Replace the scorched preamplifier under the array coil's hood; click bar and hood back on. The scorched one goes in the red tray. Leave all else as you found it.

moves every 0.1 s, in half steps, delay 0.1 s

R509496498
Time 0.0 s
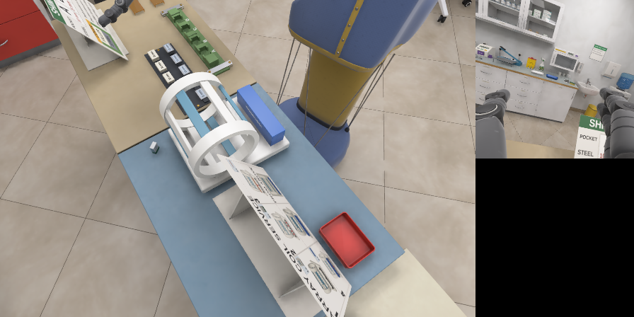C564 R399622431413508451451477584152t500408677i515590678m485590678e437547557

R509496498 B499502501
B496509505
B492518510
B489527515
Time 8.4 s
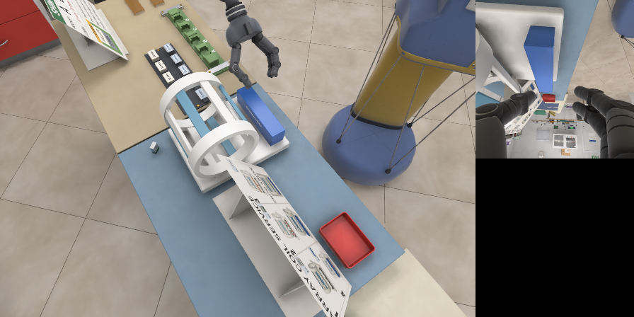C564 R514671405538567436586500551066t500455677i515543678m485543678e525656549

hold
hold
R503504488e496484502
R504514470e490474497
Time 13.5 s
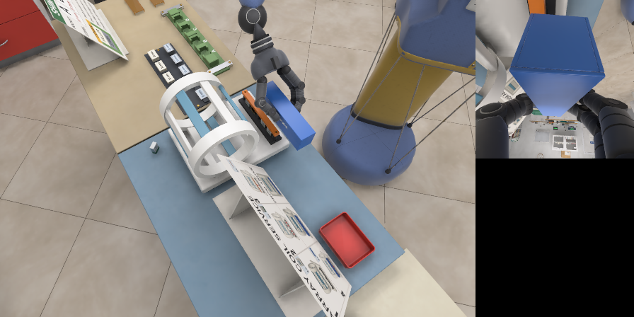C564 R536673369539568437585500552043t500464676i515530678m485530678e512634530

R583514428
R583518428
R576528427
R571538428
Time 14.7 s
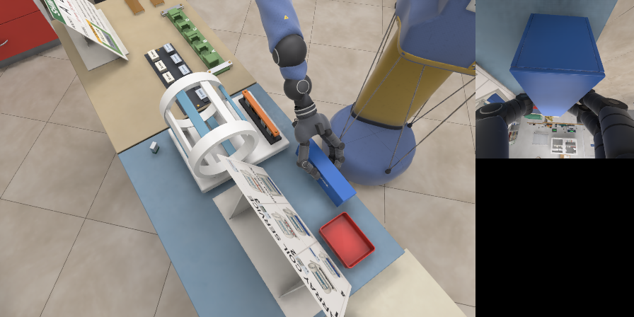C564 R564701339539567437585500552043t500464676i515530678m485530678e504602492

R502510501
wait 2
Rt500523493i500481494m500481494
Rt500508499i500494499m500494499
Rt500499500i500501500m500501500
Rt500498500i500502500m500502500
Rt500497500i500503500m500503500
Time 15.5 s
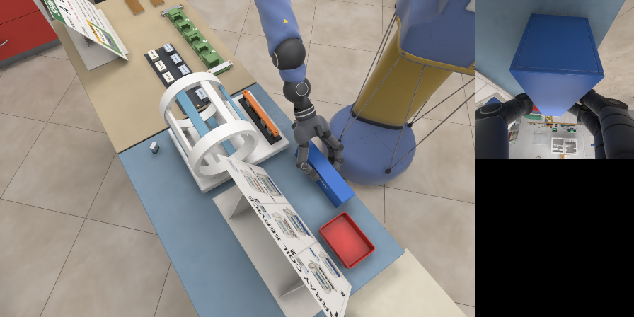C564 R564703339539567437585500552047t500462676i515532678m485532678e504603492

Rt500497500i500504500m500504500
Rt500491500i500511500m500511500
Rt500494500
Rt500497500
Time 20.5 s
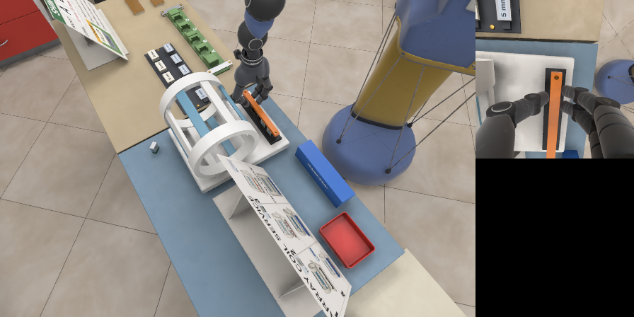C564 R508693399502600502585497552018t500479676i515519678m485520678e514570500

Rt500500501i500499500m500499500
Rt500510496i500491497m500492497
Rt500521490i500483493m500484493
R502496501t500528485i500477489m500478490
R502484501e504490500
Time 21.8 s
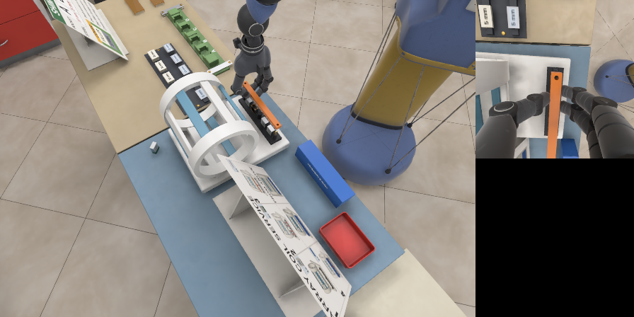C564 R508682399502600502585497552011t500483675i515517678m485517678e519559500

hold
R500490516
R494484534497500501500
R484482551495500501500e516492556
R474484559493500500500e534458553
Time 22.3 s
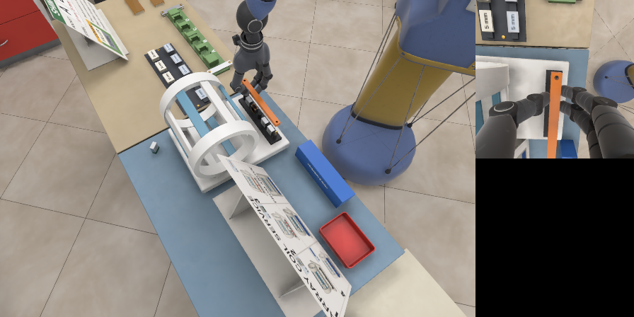C564 R506681403502600501585498552011t500483675i515517678m485517678e520559508

R462486559493502500500e532466552
R444498555e512504554
R428520543497500501500
R425542520503500499500
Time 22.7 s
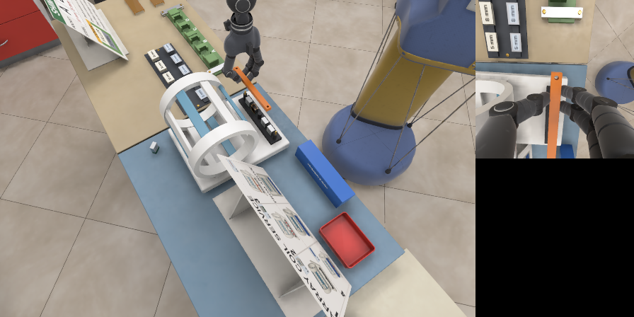C564 R496680414502600496586500552011t500483675i515517678m485517678e524557517

R437560500
R460572492507500500500
R481568496506500501500
R496552500
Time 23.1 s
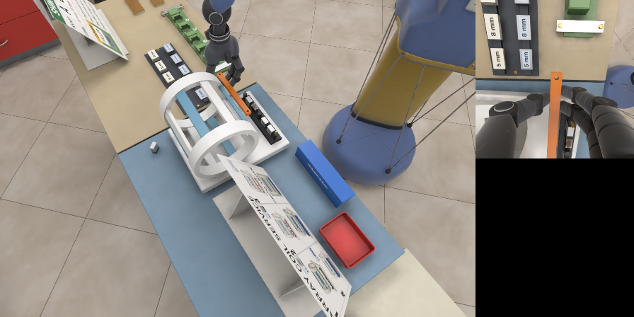C564 R484694415504600500586497552011t500483675i515517678m485517678e518564509

R500532500501502503500
R503522499
R503516499
hold
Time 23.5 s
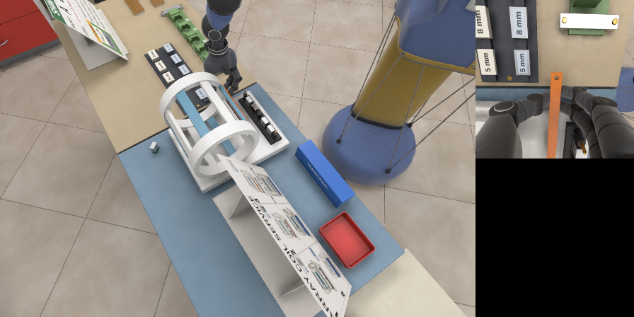C564 R484701415503600501586497551011t500483675i515517678m485517678e517567508

hold
hold
Rt500523490i500480492m500481492
Rt500510496i500491497m500492497
Rt500499500i500501500m500501500
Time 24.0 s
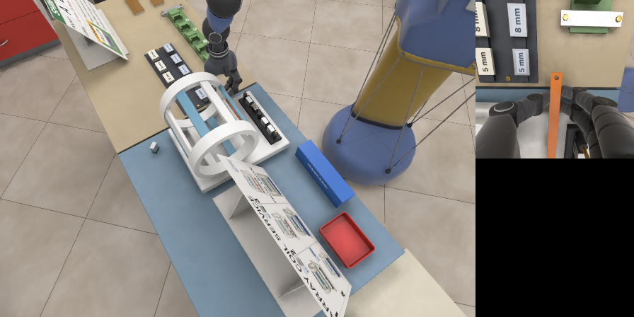C564 R484702415503600501586497551011t500483675i515517678m485517678e516568508

Rt500498500i500502500m500502500
Rt500498500i500503500m500503500
Rt500497500i500503500m500503500
Rt500492500i500507500m500507500
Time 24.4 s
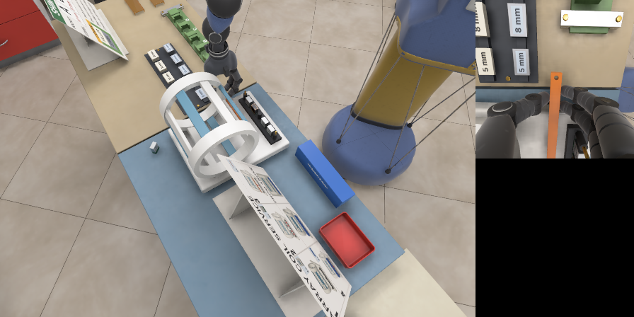C564 R484702415503600501586497551017t500480676i515519678m485519678e516568508

Rt500494500
hold
Rt500498501i500502500
hold
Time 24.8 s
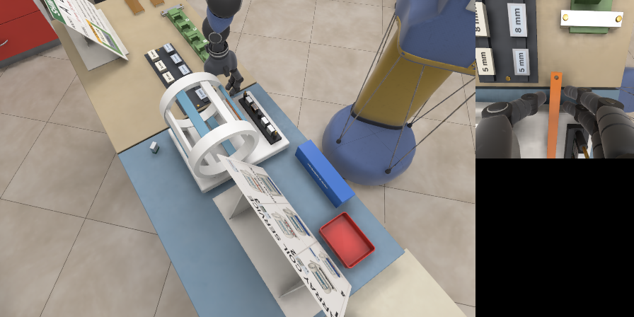C564 R484702415503600501586497551030t500473676i515526678m485526678e516568508

hold
R503482502t500502500i500498500m500499500
R503466502t500502500i500499500
R508452502
R517448503
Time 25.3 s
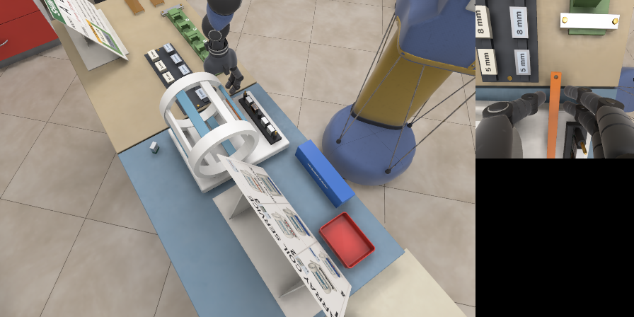C564 R484699415503600501586497551029t500473677i515525678m485526678e517566508

R536444505
R556442508499498502500
R568444503
R571452491499500502500
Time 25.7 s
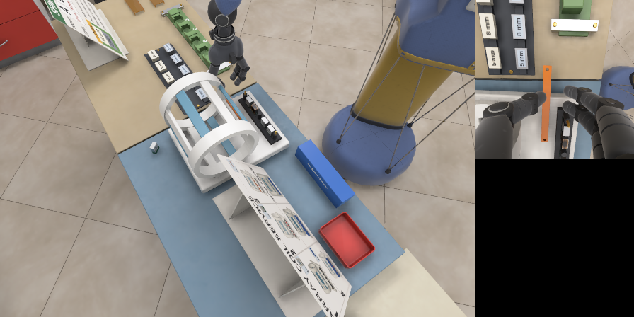C564 R492687416502600500586499552029t500474677i515525678m485525678e522558514

R568468468
R562484451
R549500438e478516447
R536510435502498497500e477518437
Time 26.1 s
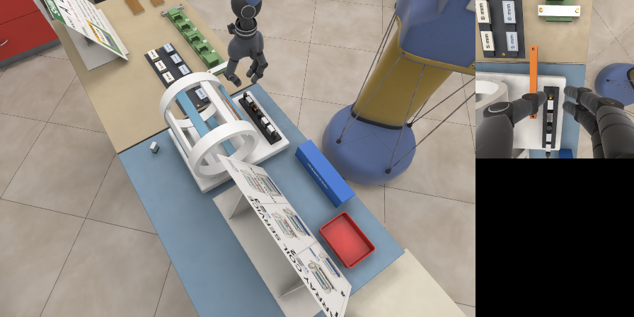C564 R504682410500600500586500551029t500474677i515525678m485525678e523556511

R529520436
R523526442
R518532455
R509536477
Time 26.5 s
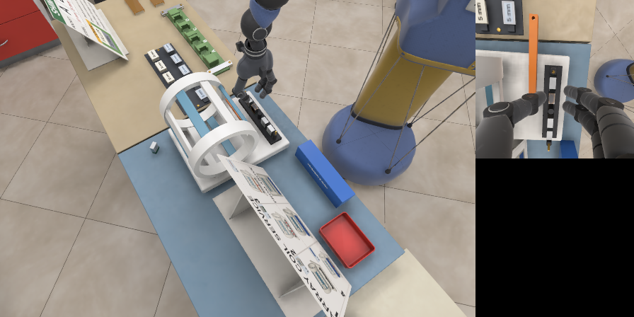C564 R510686397502600502585498552029t500474677i515525678m485525678e519557496

R503536495
R501532503
R503524502
R503510499
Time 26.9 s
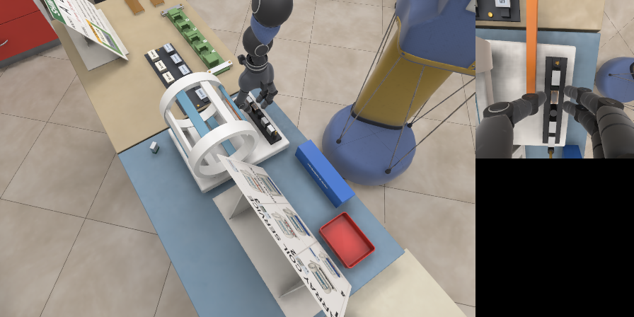C564 R511695394502600501585498552029t500474677i515525678m485525678e517561491

R503498499500500500500
hold
hold
Rt500506500i500495500m500495500
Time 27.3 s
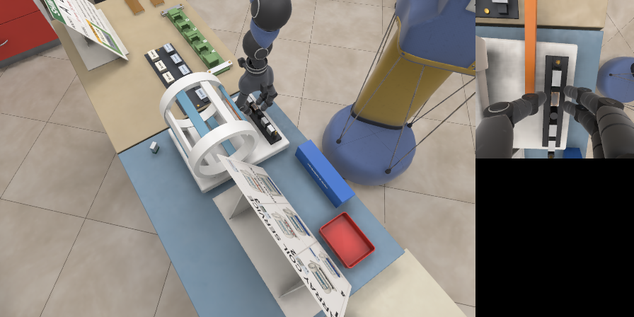C564 R511696393502600501585497552029t500474677i515525678m485525678e517561491

hold
Rt500506500i500495500m500495500
Rt500506500i500495500m500495500
Rt500506500i500495500m500495500
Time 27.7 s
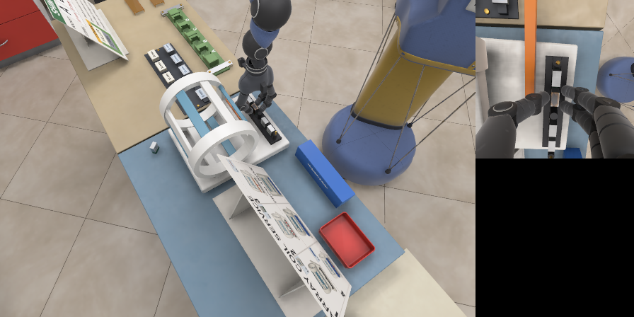C564 R511696393502600501585497552016t500481677i515519678m485520678e517561491

Rt500506500i500495500m500495500
Rt500501500i500498500m500495500
R503498502t500503498i500498499m500498499
Rt500508497i500494498m500496498
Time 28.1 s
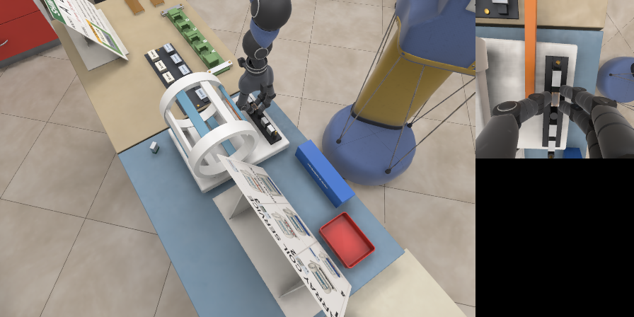C564 R511696394502600501585497552011t500483677i515517679m485516678e517561491

Rt500512495i500492497m500493497
R502492501t500513495i500491497m500492497
R502476501i500490496m500491497
R503458502
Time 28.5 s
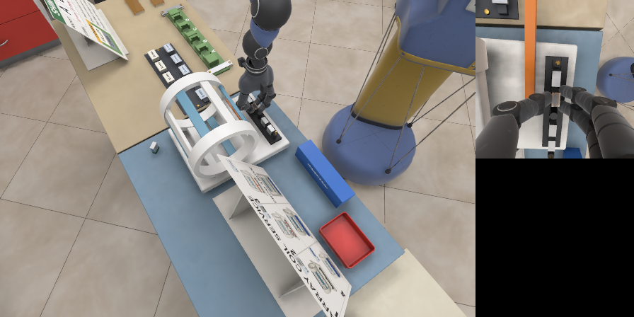C564 R511695394502600501585497552008t500485677i515517678m485516678e517561491

R503440502
R507434497500502500500
R512442484499504502500
R522458467496506502500
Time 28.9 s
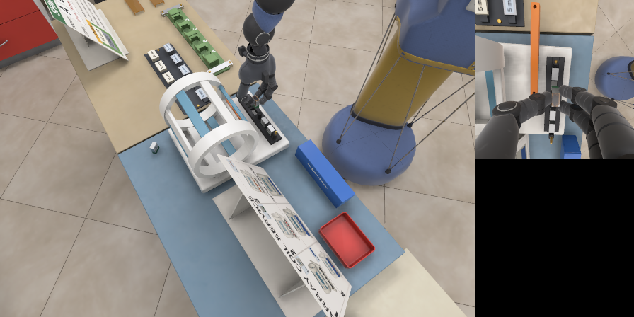C564 R512683392502600500586498551008t500485677i515516678m485516678e520555494

R537472445493512500500
R549478427490516501500
R555482416489518503500
R560482412487518502500
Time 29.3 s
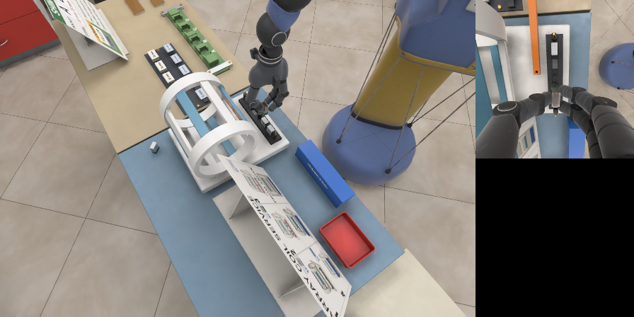C564 R520678378500600495591502541008t500485677i515516678m485516678e522551485

R560484412486518501500
R560488412486518501500
R560492412486520501500
R558496411486520501500
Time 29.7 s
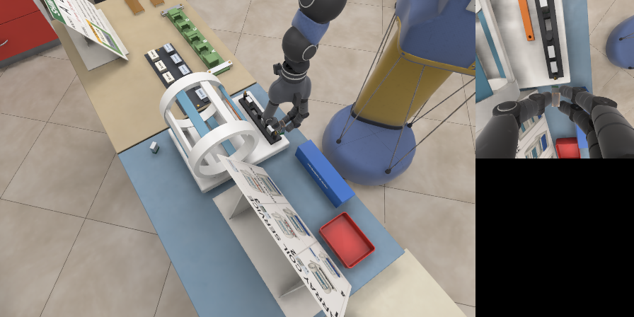C564 R532676359497599487596507528008t500485677i515516678m485516678e524548471

R558504411485518498500
R558512411485518498500
R557516413485518498500
R555516412484518500500
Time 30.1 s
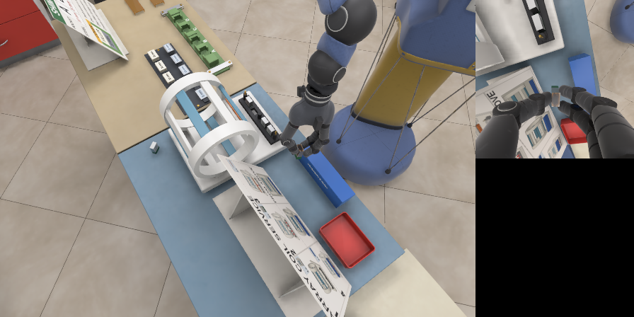C564 R542678342495598479598508516008t500485677i515516678m485516678e526547459

R557516413485518498500
R557514413485518498500
R557514413483518497500
R558516411483518497500
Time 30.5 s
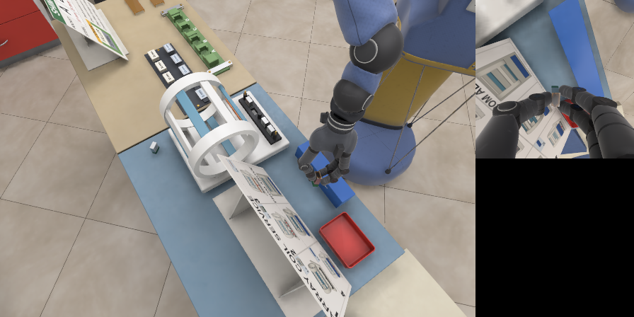C564 R555683320493595470600508500008t500485677i515516678m485516678e531548438

R557518413483518497500e514526422
R555518412485516498500e517530421
R556520415484516495500e504554428
R555518416484516495500e502560431
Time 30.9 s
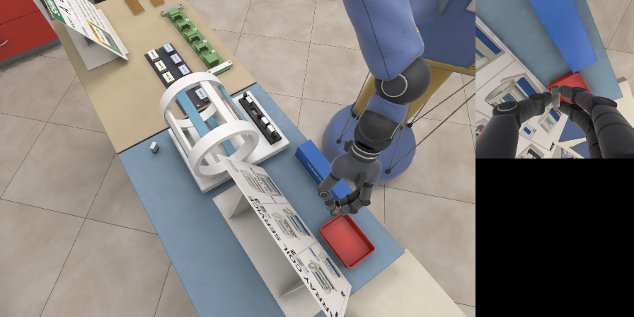C564 R567687301491592462599505487008t500485677i515516678m485516678e535553421

R548516424486516496500e510546433
R541512436488514497500
R532508454489508498500
R518502474491504499500
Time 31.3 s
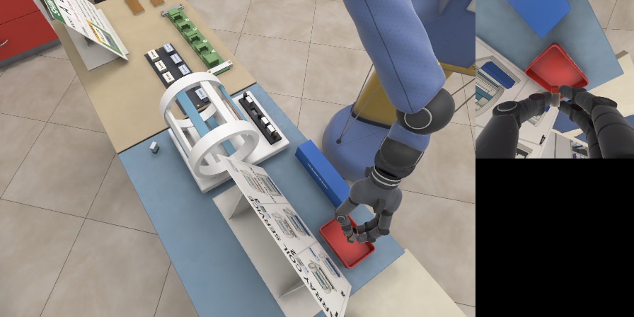C564 R574690288489589457597501477008t500485677i515516678m485516678e538559410

R509498489496502500500
hold
hold
R499508506
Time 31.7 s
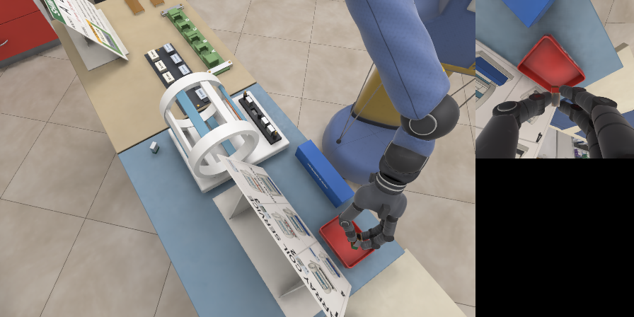C564 R576691286489588455597500476008t500485677i515516678m485516678e540560407

R495520509
R495534509
R496540507
R498538503
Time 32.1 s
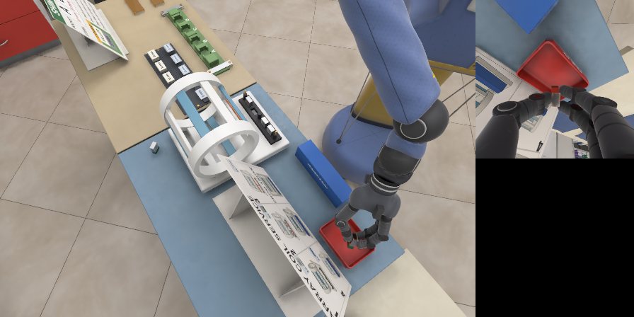C564 R575698287489588455597500476008t500485677i515516678m485516678e538563406

R502526501
R503518502
R503512502
R503506502
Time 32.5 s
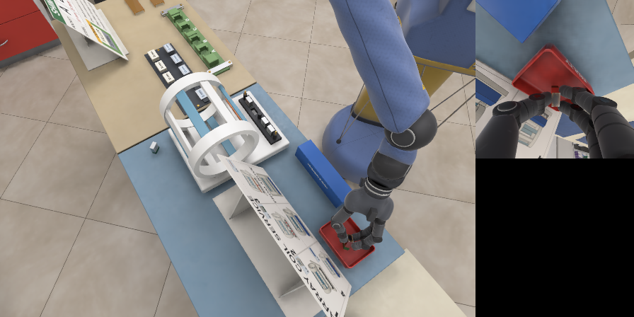C564 R574703287489588455597500476008t500485677i515516678m485516678e538566405

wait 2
Rt500508497i500493498m500493498
Rt500503499i500498499m500497499
Rt500499500i500501500m500501500
Rt500498500i500502500m500502500
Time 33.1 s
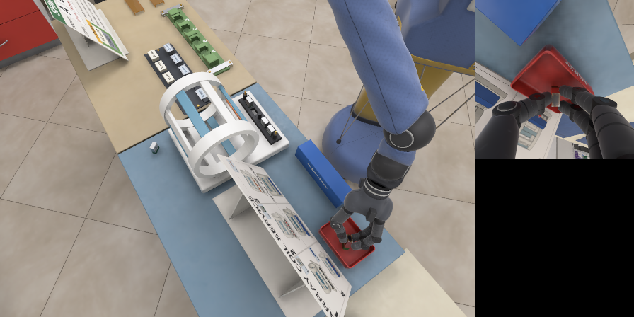C564 R575703287489588455597500476010t500484677i515517678m485517678e538566405

Rt500497500i500503500m500503500
Rt500496500i500504500m500504500
Rt500490500i500508500m500508500
Ri500506500m500506500
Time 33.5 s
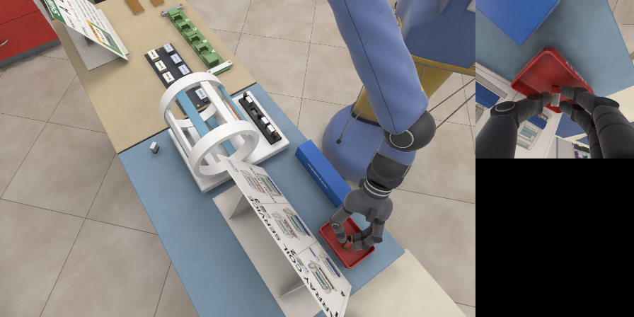C564 R575703287489588455597500476018t500480677i515521678m485521678e538566405

hold
hold
hold
hold
R502480501
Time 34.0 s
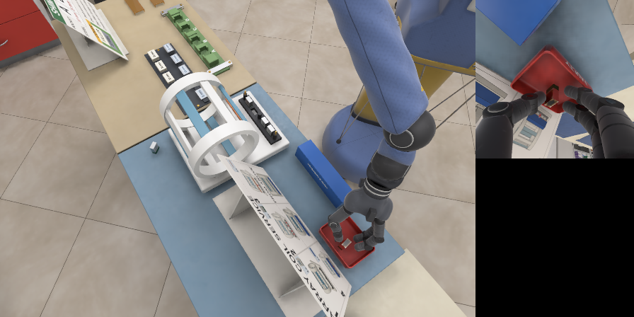C564 R575703287489588455597500476030t500473677i515526678m485526678e538566405

R499460502
R489436507e490480532
R475420515
R455414524
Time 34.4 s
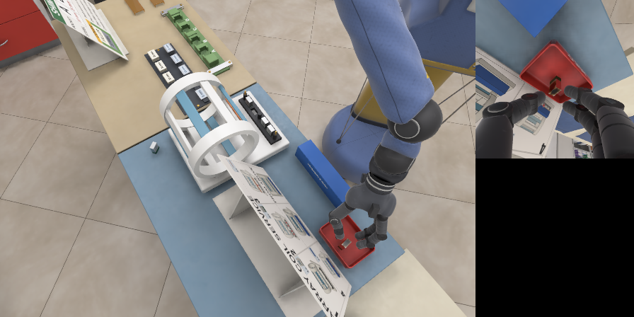C564 R573694288489588454597500476030t500473677i515526678m485526678e537563408

R440412530
R432416532
R429418532
R427422533e473490572
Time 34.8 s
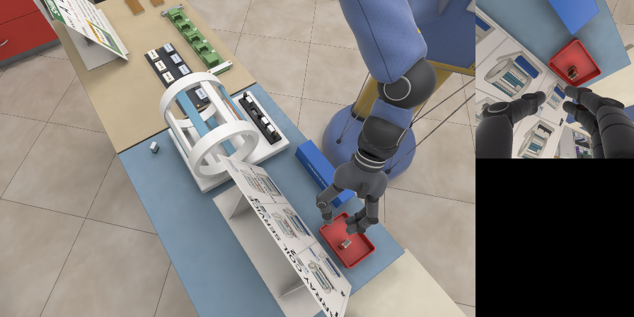C564 R557675295489588454597500476030t500473677i515526678m485526678e531554428

R428424534503502499500e475492569
R426426535e480492565
R426424535e484490562
R423426535502500501500e486492559
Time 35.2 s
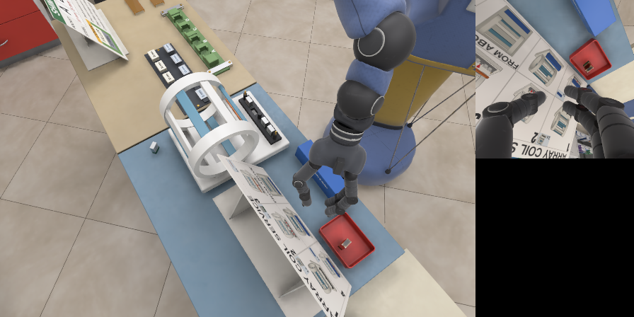C564 R543661301489589455597499476030t500473677i515526678m485526678e528552440

R422428537504500500500e489492554
R421430539e490496548
R422432537504502500500
R417434537504502500500
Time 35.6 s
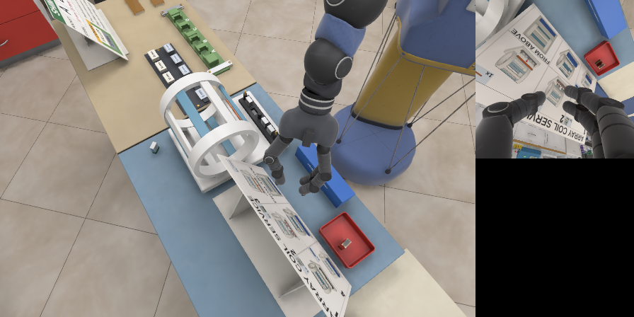C564 R524645310490590457597499476030t500473677i515526678m485526678e525550455

R415438537504502500500
R414444539504502500500
R411450540505502499500
R406458540e495504516
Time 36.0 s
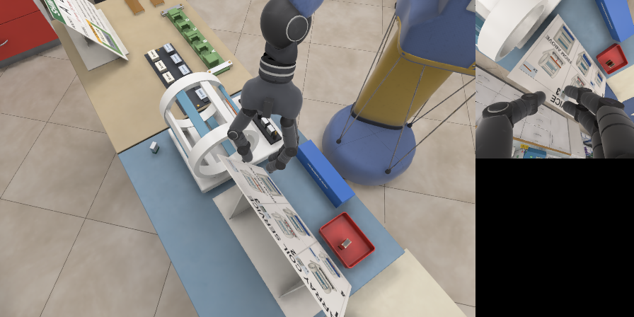C564 R507635317491591459597499475030t500473677i515526678m485526678e525548461

R403472542505502499500e493508508
R401486541507502500500e494510499
R401500541507502500500
R404518540507502500500
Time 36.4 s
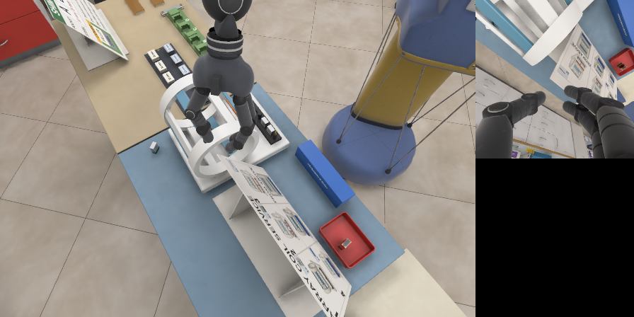C564 R483631327492593463597498475030t500473677i515526678m485526678e523549465

R406530540507502500500
R410544537507502500500
R414554535510502499500
R418558532510502499500
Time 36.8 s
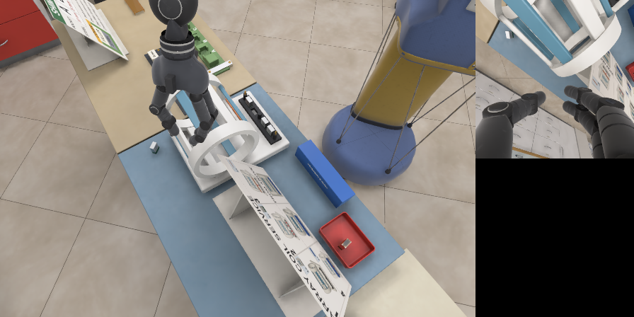C564 R466639334494594468596497474030t500473677i515526678m485526678e522552463

R420560529510502499500
R421566530510502499500
R423568531510502499500
R428572531510504499500
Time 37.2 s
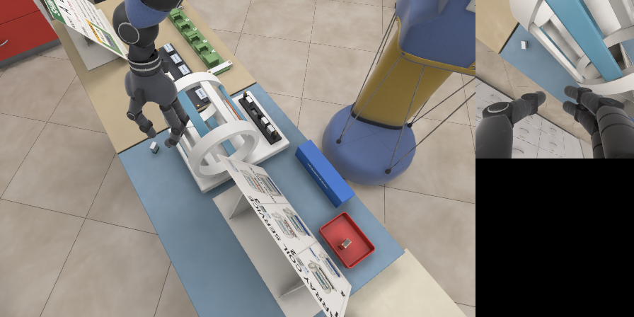C564 R448653340496597475596497473030t500473677i515526678m485526678e521557453

R431574533513504498500
R437578532513502498500
R443580533513502498500
R450586537514504497500
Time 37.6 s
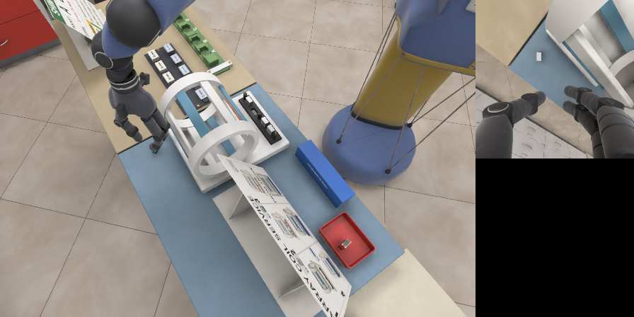C564 R432672348499599485595497470030t500473677i515526678m485526678e520570437

R457586537515504498500e497594419
R468584537515504498500
R478578536514502497500
R488556528510502499500e503562453
